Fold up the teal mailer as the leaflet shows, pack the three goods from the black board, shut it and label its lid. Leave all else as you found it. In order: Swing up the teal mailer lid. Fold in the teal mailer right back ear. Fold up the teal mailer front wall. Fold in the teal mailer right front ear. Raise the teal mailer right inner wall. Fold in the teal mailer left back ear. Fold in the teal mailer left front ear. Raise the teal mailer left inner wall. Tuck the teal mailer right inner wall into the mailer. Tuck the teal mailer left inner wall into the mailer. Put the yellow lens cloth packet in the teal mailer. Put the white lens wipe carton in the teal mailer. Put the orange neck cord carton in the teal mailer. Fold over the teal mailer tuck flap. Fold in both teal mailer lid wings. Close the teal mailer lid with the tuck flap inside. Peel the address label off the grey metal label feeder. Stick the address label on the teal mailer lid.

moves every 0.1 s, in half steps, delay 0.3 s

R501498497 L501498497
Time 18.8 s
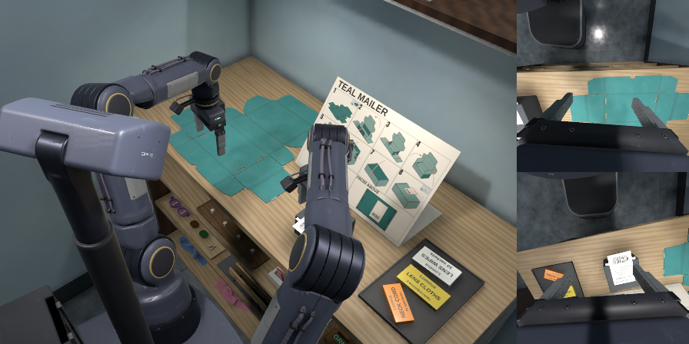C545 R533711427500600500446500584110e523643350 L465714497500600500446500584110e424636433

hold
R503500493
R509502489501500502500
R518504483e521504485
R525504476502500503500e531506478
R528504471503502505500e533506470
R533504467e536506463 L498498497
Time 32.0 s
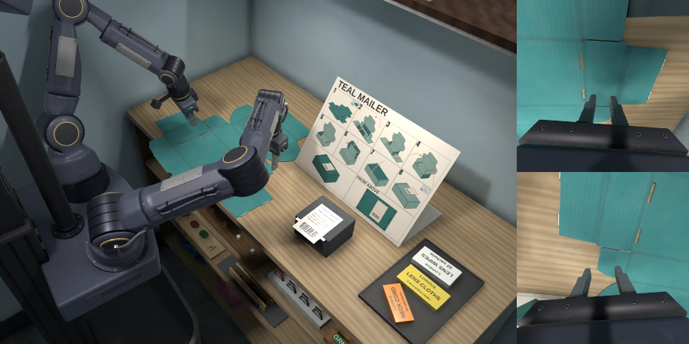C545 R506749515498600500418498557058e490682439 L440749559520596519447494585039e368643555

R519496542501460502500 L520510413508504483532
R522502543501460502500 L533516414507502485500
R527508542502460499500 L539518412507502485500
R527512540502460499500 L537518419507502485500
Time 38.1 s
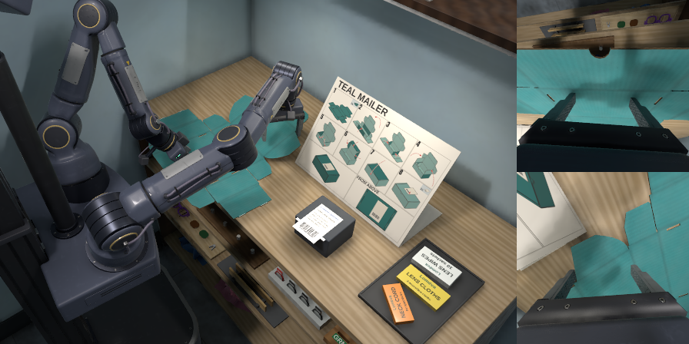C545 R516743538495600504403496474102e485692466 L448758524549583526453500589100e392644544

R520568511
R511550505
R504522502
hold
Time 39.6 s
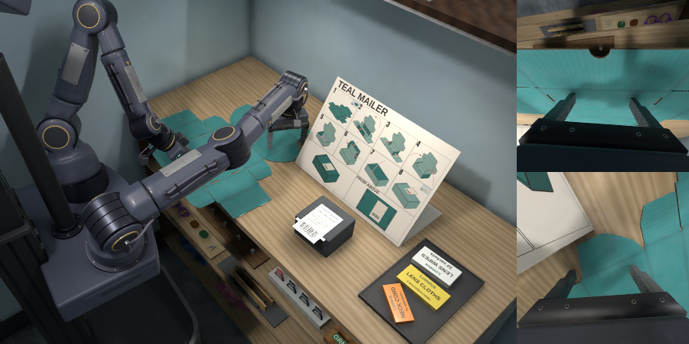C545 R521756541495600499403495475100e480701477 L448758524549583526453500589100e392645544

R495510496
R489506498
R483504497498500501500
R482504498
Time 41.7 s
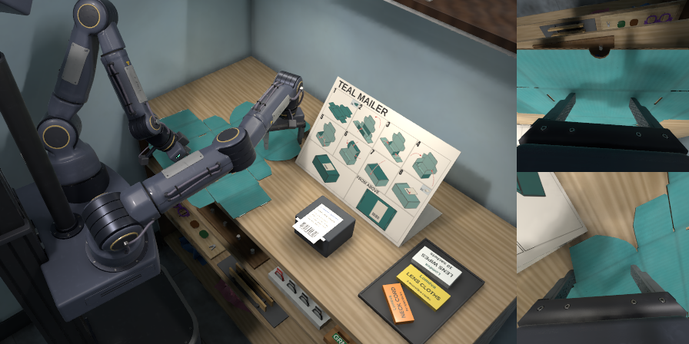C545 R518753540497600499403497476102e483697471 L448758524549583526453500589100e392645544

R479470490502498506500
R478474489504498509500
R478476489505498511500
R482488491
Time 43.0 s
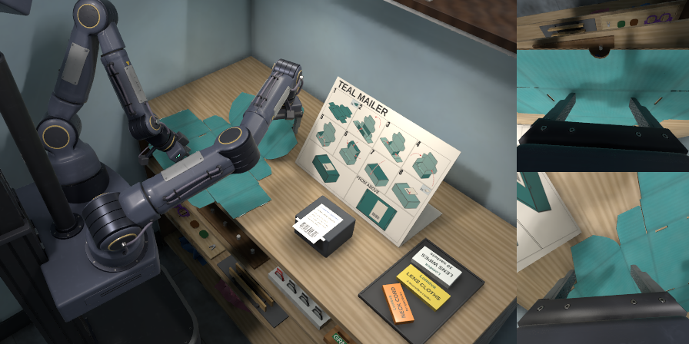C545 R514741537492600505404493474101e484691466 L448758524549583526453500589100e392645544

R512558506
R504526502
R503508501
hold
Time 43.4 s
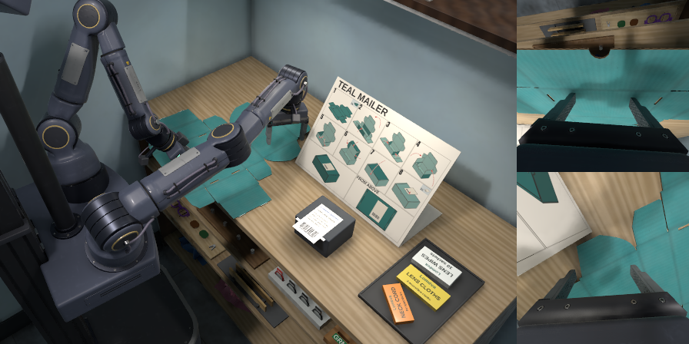C545 R520754540494600498403494476100e480700477 L448758524549583526453500589100e392645544

hold
hold
R494504499
R489510498
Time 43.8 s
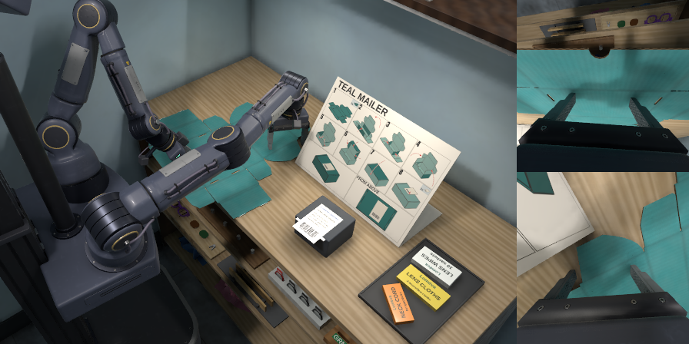C545 R521756541495600498403494476100e480701478 L448758524549583526453500589100e392645544

R485508496
R481502496
R485486496e510492479
R487470495
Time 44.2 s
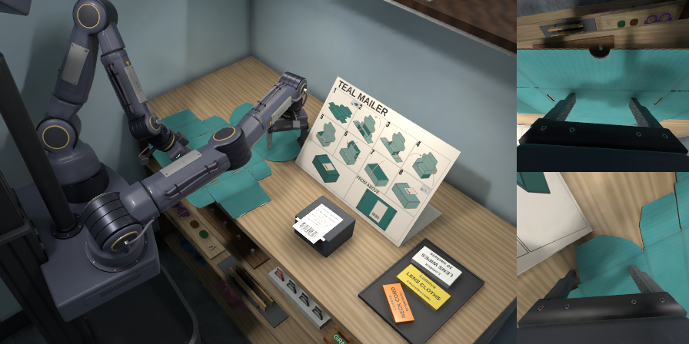C545 R519757541495600498403495476100e482700474 L448758524549583526453500589100e392645544

R483458492
R478450489
R473446485507498507500
R469450480516494516500
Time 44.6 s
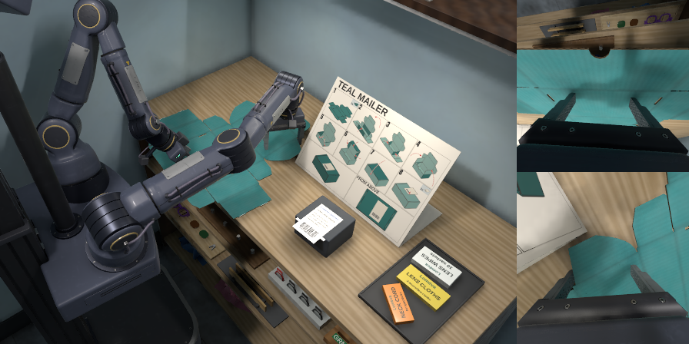C545 R517753540496600499403496476102e483697471 L448758524549583526453500589100e392644544

R471458476520492532500
R473468475521492549500
R473480475535494561500e533550449
R475488478546496563500e538568432
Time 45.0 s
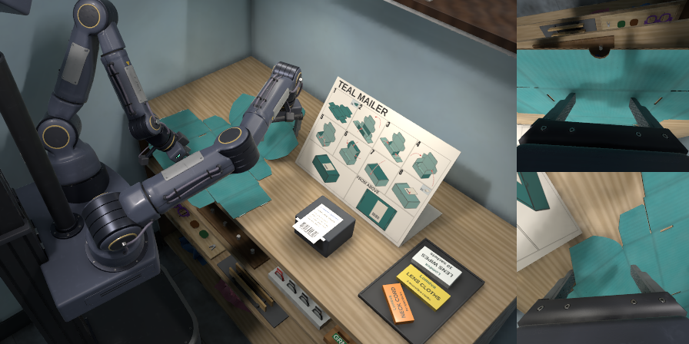C545 R513741536489599507404491473101e487691461 L448758524549583526453500589100e392645544

R484494484533498545500e524554450
R492494491517500522500
R494496499507500510500
R497500499
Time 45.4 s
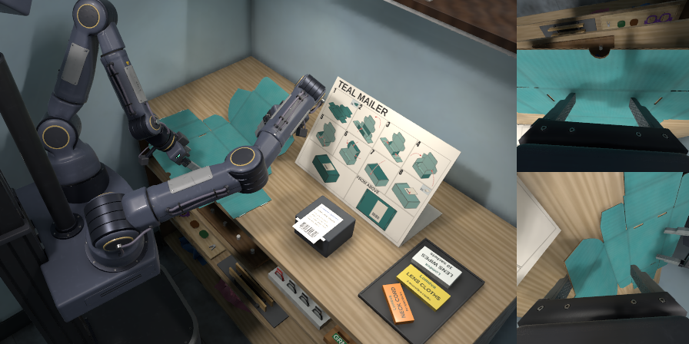C545 R508737532451581531415463462101e493701450 L448758524549583526453500589100e392644544

hold
hold
R488504494518508534500
R478506486535516566500
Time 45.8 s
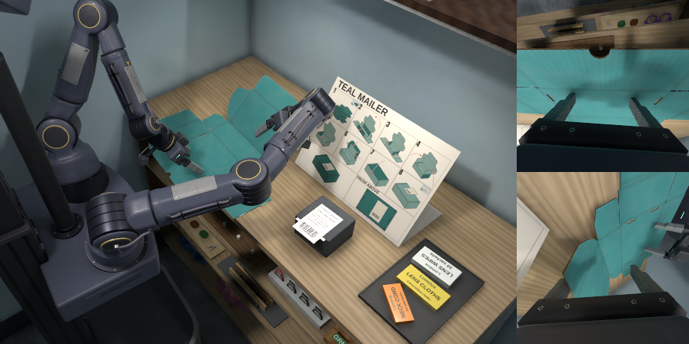C545 R508737531446577535418459461101e494703449 L448758524549583526453500589100e392644544

R476516483532520568500
R473520489518516551500
R474524491507510532500
R474520491501506516500e498542465
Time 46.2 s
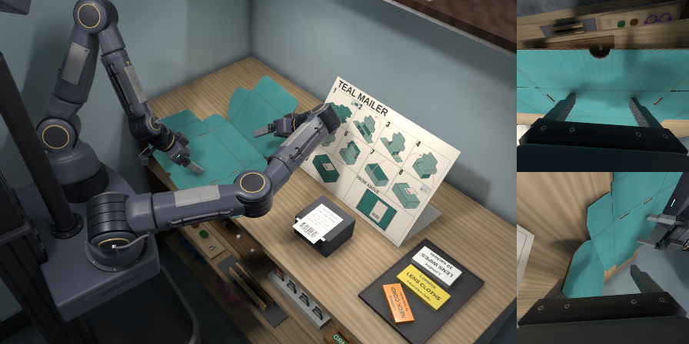C545 R505738529430551550429443459101e496717439 L448758524549583526453500589100e392644544

R477492491501504509500
R480464492503506505500
R475446485505508504500
R463440477509508506500
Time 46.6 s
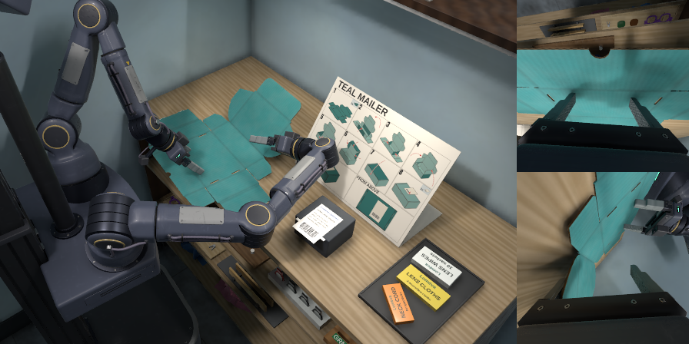C545 R500742527425533558439431460101e496726431 L448758524549583526453500589100e392645544

R449442467514512510500
R438450460515516511500e481530402
R429468454510512508500
R426482452
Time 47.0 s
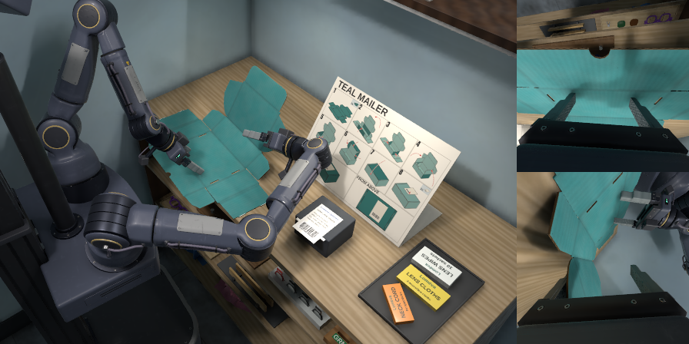C545 R494731524428526565439431460101e496726417 L448758524549583526453500589100e392645544

R427502453
R429516454
R441528460e477520455
R455532470e479524466
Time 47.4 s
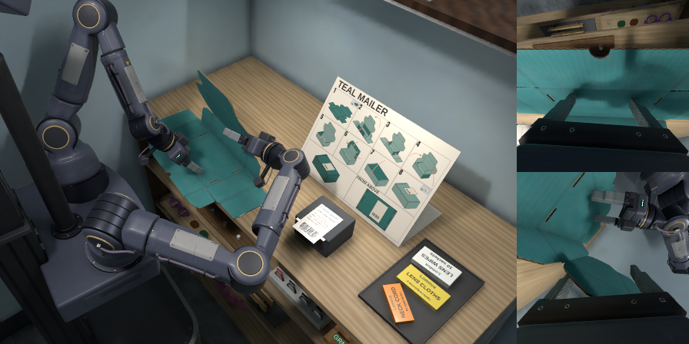C545 R479725514433519571439431460100e491730399 L448758524549583526453500589100e392645544

R470526482
hold
R518488512
R546470532
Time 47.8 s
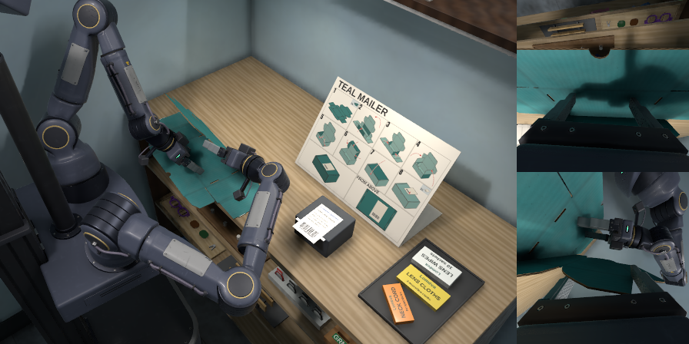C545 R467730507433518572439432460101e486734390 L448758524549583526453500589100e392645544

R574472551
R592486556498498497500e533480579
R603514534505492472500e527480574
R602540500510486444500e517476549
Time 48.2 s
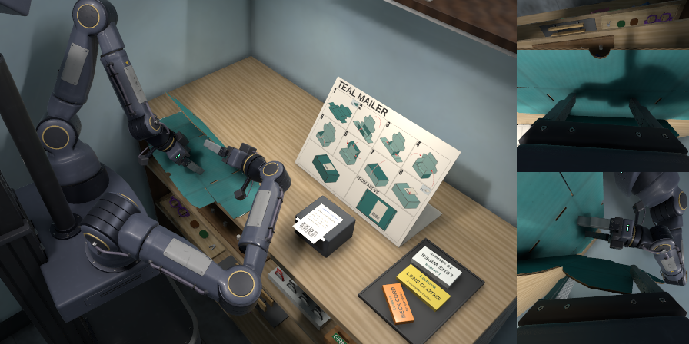C545 R473726510432518571439431460100e490730398 L448758524549583526453500589100e392645544

R582542471510488430500
R555532450507492425500
R545528438506496421500
R542528442500496425460e483464439
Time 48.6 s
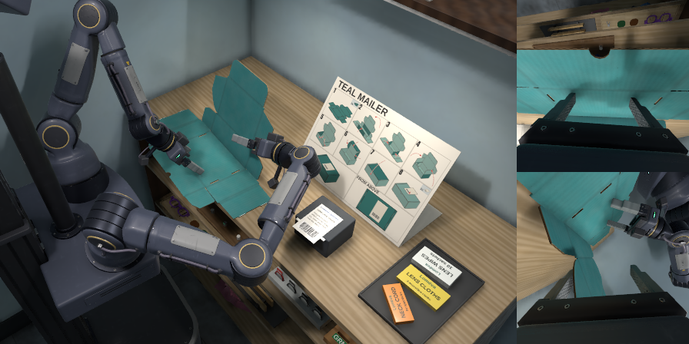C545 R495731514434534567427451452100e494725408 L448758524549583526453500589100e392645544

R541530464475498439460
R540534492453504457460
R529546507454506471500
R517554510468506481460
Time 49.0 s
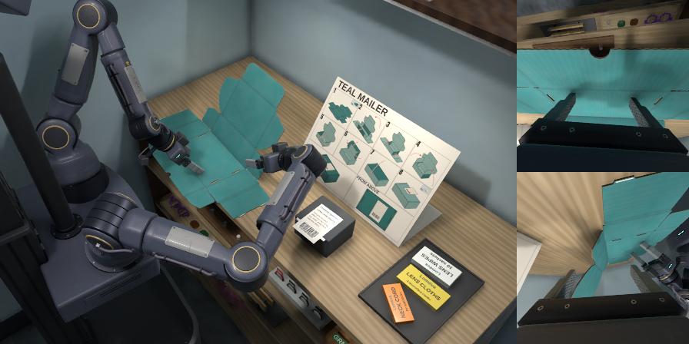C545 R504737502459564565414497449100e492714398 L448758524549583526453500589100e392645544

R508540509480504489460
R503518505491502494460
R501506502496500498460
R498500501500500500466
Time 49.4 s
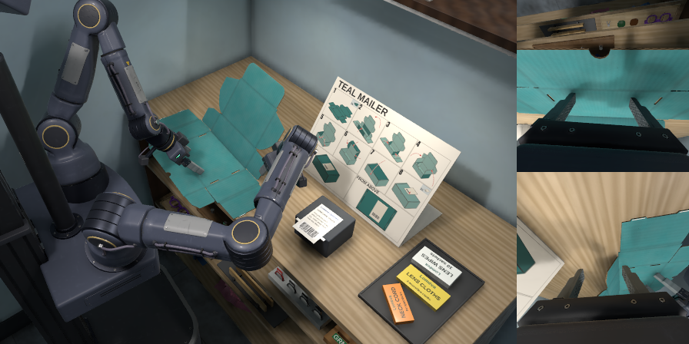C545 R510747503476587544412500452056e494703406 L448758524549583526453500589100e392645544

R498500501500500500500
hold
R500500500
hold
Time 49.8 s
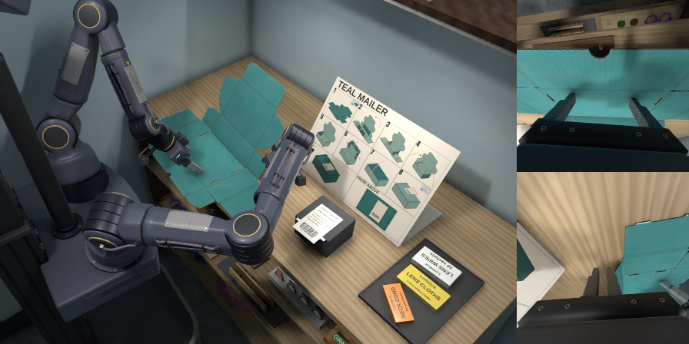C545 R510748503478588542412500453000e494703407 L448758524549583526453500589100e392645544

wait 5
R499500503
hold
hold
hold
R486514519511500505500e504530502
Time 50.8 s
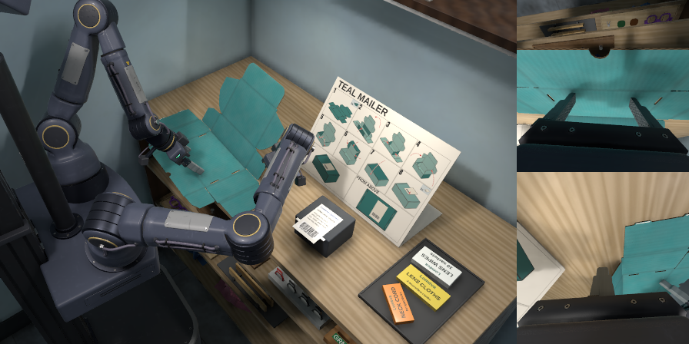C545 R510748504478588542412500452000e494703407 L448758524549583526453500589100e392645544

R476528539520500511500e506558501
R472534548525500515500e505564504
R473526543523500513500e501552497
R470508516515504507500e495528482
R465486488504508502500
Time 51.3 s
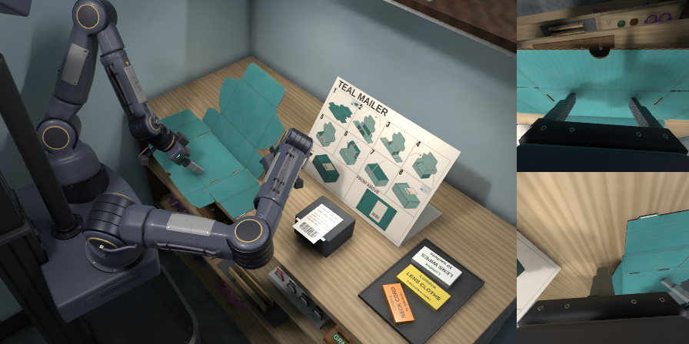C545 R507752509473583550412500452000e495712408 L448758524549583526453500589100e392645544

R454478478500516500500
R451478478500526500500
R453480484500530500500
R455480495497532499500e484452470
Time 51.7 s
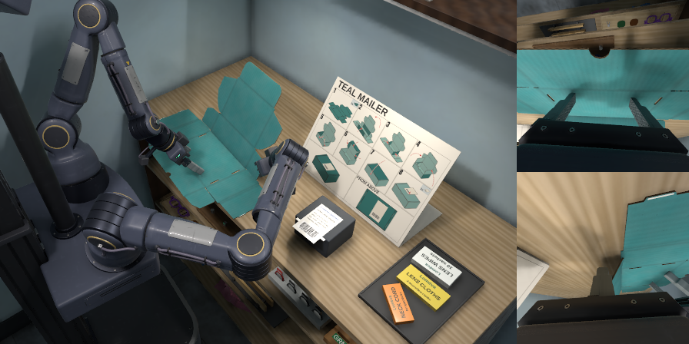C545 R501752510472576558410500457000e493713401 L448758524549583526453500589100e392644544

R458480507497534499500e488446486
R461482517500534500500e489432502
R465486527501532502500e494430519
R468492534501528502500e498438536
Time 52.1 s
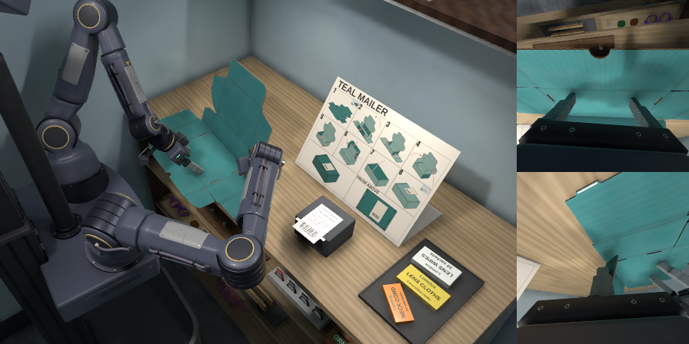C545 R491748508487577562402500479000e489702394 L448758524549583526453500589100e392645544

R471500539500518500500e506460547
R475506544e512486550
R480514545e517504549
R486520546e517510549
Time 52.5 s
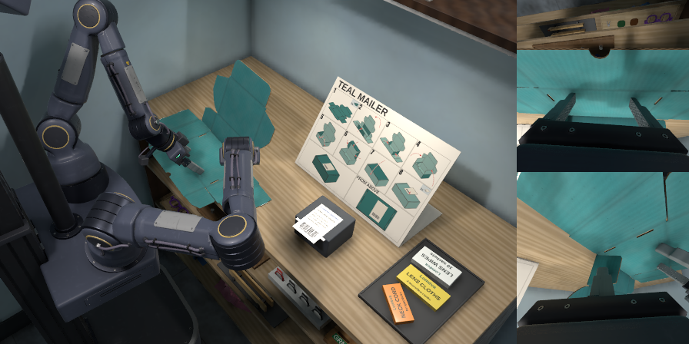C545 R483745514501577564400501501000e489689401 L448758524549583526453500589100e392645544

R494522538
R502520530
R502514518
R501502497500498500500
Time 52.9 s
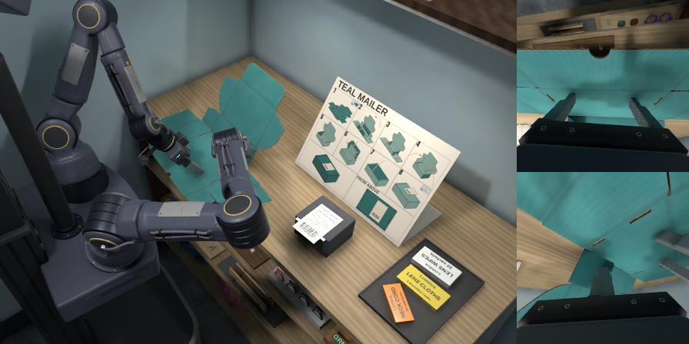C545 R479749524502577564400500503000e492690411 L448758524549583526453500589100e392645544

R493478440493490500500
R478458387483482500500e464466406 L502522503
R450468389473472496500e468468432 L502508503
R429490418464462493500e483466485 L503496505497498507500
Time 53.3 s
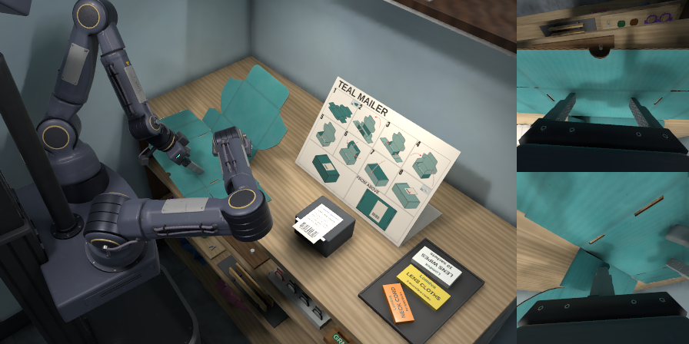C545 R479750524501577564400500501000e491689409 L448758524549583526453500589100e392645544

R425502444463462492500e494466523 L510492515491496518500e480496514
R427502453466464492500e499468537 L516490523483496531500e478504532
R419506466468470493500e504466558 L519488524474494540500e488518547
R411516486469476490500e505466589 L521488524470494545500e508536558
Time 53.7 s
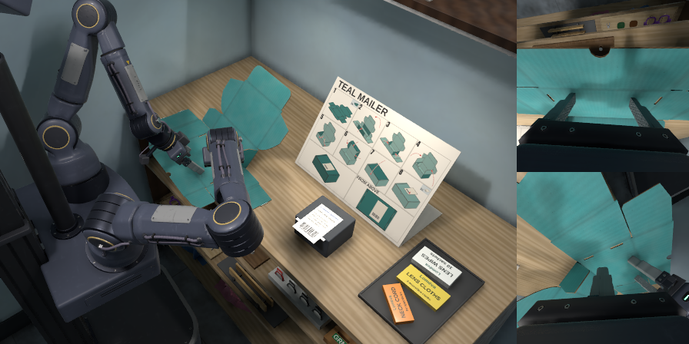C545 R468745503492589545402502479000e487682402 L449757525545586525453499588100e389644545

R404524505472478488500e505470620 L520492525470496548500e528552558
R404526515475480488500e499478639 L519494524470496548500e542560551
R402528519475482488500e489488653 L520492522470496548500e554568540
R401530522477482487500e474498661 L521492524472496548500e562574530
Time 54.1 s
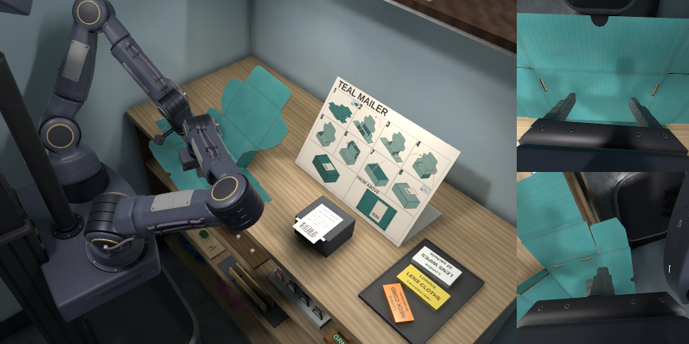C545 R451748498492597521409501458000e487675420 L454755531516598509448501586100e390651557

R428532515482486491500e474508622 L512504518481496535500e553560517
R467534505492494496500e490516560 L505524507491498516500
R490530500 L500534500
R499522498 L499536498
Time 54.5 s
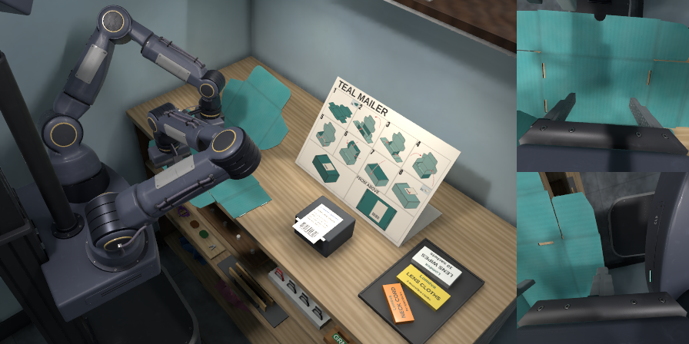C545 R430754503499600502416500446000e483673451 L458753536480597487446500584100e402665563

R503512501 L500524500
R508506504 L500522500
R510502508
R509500506
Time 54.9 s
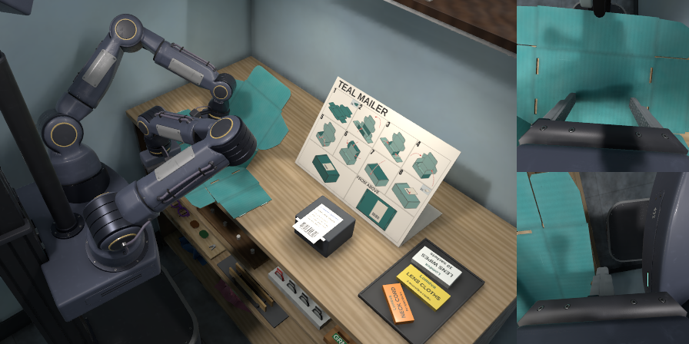C545 R428760503501600500417500445000e483676455 L458758536477596485445500584100e404668564

R507498503
hold
hold
R504498502
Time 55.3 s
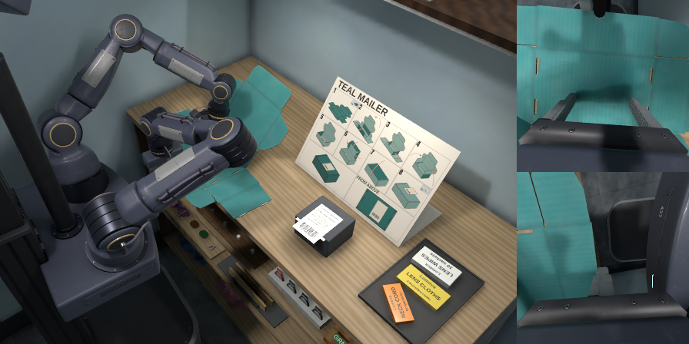C545 R429760504500600500417500445000e484677454 L459758536477596485445500584100e404668564

R505496504 L497524499
R505494504
R508486504
R508478504
R509472506 L497526499
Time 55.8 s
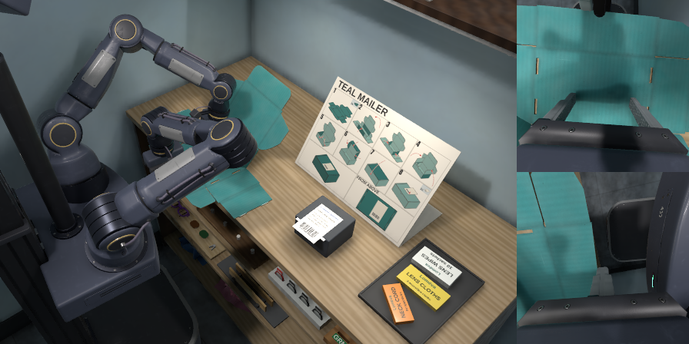C545 R429760504500600499417499445000e484676454 L459758536477596485445500584100e404668564

R510466508
R515462511506500501500e503490476
R521460517511500505500e512496460
R527462522523502513500e521506432
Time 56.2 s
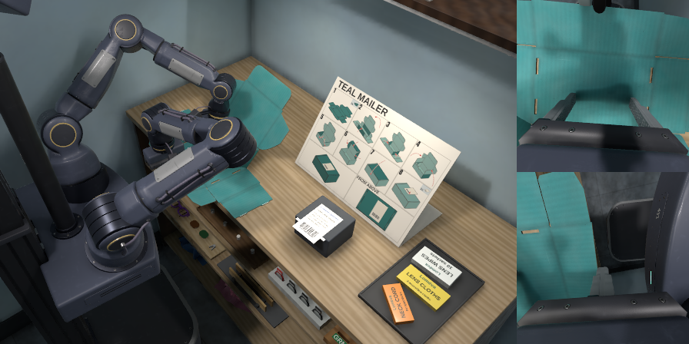C545 R431755505500600499417499445000e483674452 L459758536477596485445500583100e404668564

R535466529537502523500
R544478540544500525500
R552488547544502525500 L496526498500500500500
R555500542537502523500
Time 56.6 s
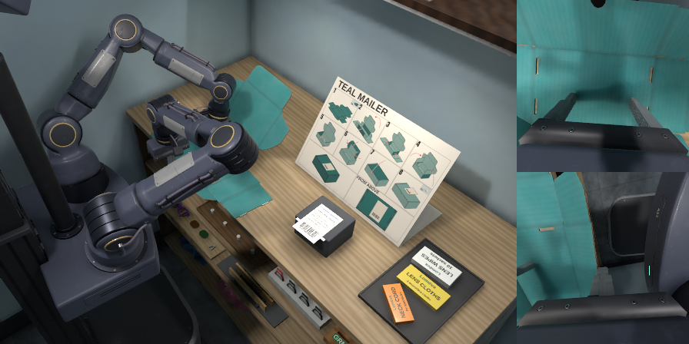C545 R434748508492599511417499445000e487676438 L459758536477596485445500583100e405668564

R556506532532502519500e525580434
R549512525527502515500
R538518520523502513500
R526516514516500509500
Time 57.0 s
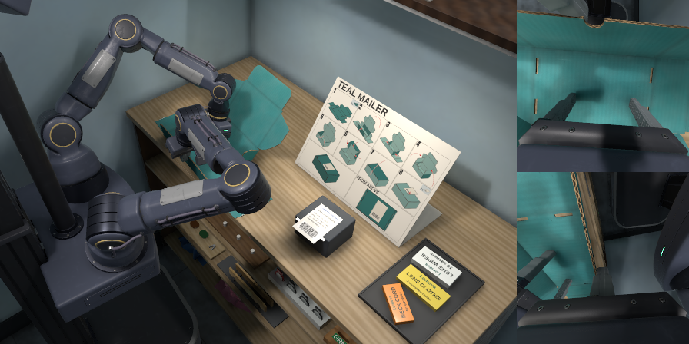C545 R444745516474588539417499445000e494690421 L459758536477596485445500583100e404668564

R511508505
R488494489490502492500
R464482476475502481500
R447486469464500476500e478404564
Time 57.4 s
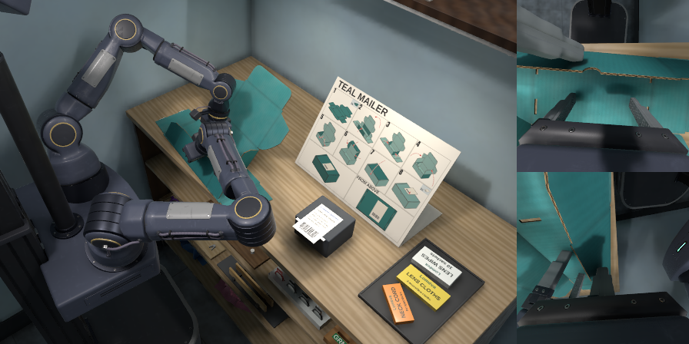C545 R451748519466579551417500444000e495701416 L459758536477596485445500583100e404668564

R445492458464504476500e473412563
R472504434488524489500e473438475
R507512411512546504500e472464374
R530522399521554510500e459480334
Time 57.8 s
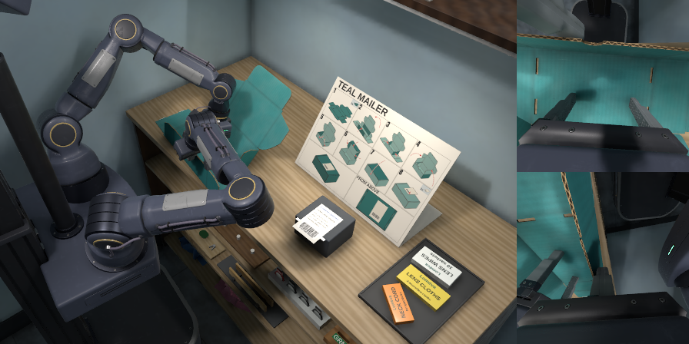C545 R442746514477591534416500445000e491682426 L459758536477596485445500583100e404668564

R540524407518552509500e443486343
R552528416511550505500e437490369
R556528430503544501500e442492404
R541520457500528500500e464496447
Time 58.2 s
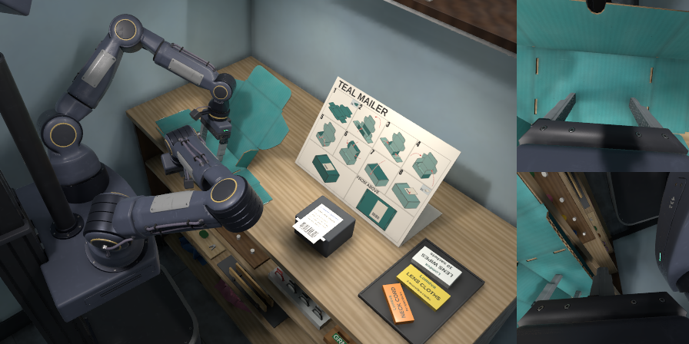C545 R445749495489588546403501475000e482676396 L459758536477596485445500583100e404668564

R519508482500512500500
R508502494
hold
hold
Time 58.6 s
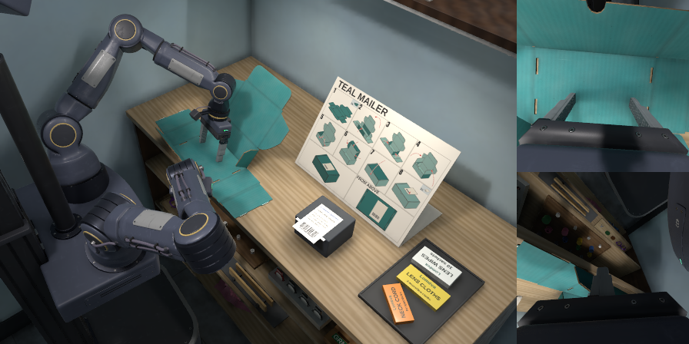C545 R454754483501586550400500502000e473676382 L459758536477596485445500583100e404668564

hold
R519488506500496500500
R540478512502492499500
R545476520504486499500
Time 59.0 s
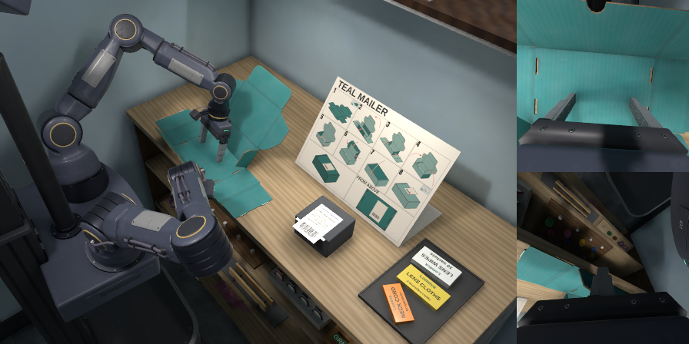C545 R455754482501587550400500503000e473676382 L459758536477596485445500583100e404668564

R545476530506478501500
R538480537508474502500e533558506
R526484541508472502500e537558516
R512486543507472500500e538550527
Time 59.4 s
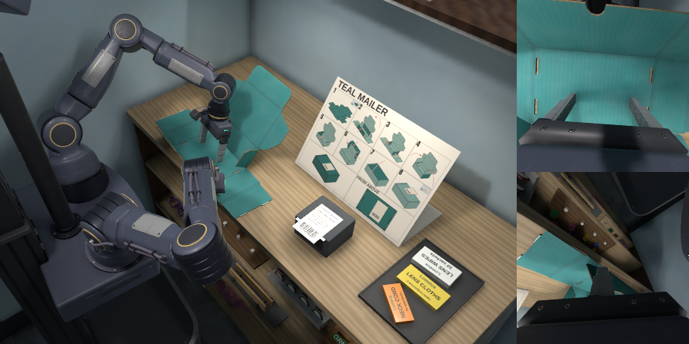C545 R464749486496585552400500492000e475681380 L459758536477596485445500583100e404668564

R501486543507472500500
R489490544508472502500
R481496542508472502500
R473502543508472504500
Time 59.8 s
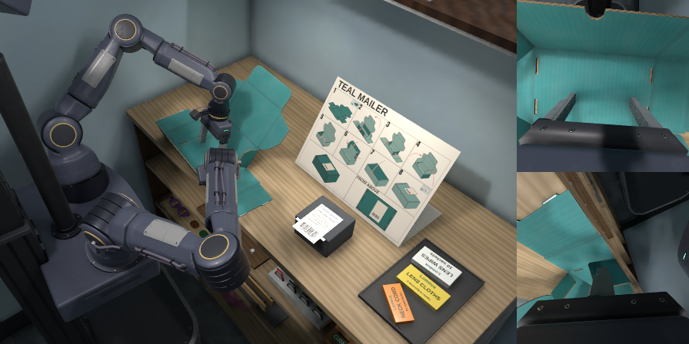C545 R467746495483582555404500471000e483693386 L459758536477596485445500583100e404668564

R469508540508474504500
R464516537507480503500
R464522529504484502500e519530538
R464520518503490501500e512522528
